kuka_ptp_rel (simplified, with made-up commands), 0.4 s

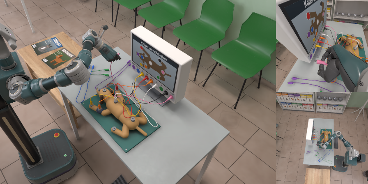R joints 118 29 -108 93 -109 91 -25, 653 -107 232, 55 23 -81, 18 -97 -15, 2, tips 17 34 107, 19 56 108, 7 45 63, -10 43 56, -22 42 51. Torso joints 576. Base. Camera 146 -1198 1209, 35 58 -74, 86 -51 0

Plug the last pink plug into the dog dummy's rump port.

PTP_REL {A1 3.18, A2 9.68, A3 5.13, A4 1.69, A5 7.82, A6 2.82, A7 4.61}
GRIP(0.0)
SET_thumb({thumb_x -0.2, thumb_y -2.8, thumb_z 1.3})
SET_index({index_x -0.4, index_y 2.7, index_z 1.7})
